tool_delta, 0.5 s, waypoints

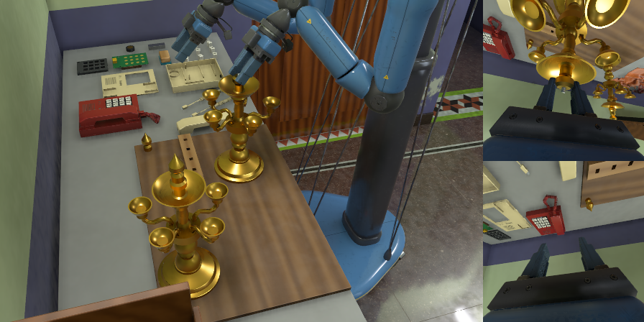R -187 688 1276, -63 76 -18, 27 0 -96, 59. L -6 627 1040, -59 76 -28, 43 0 -90, 32. Base. Camera 955, 0 66 75, 100 0 0

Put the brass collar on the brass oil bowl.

R500500500500500500500 L502500503500500500516 B500500500
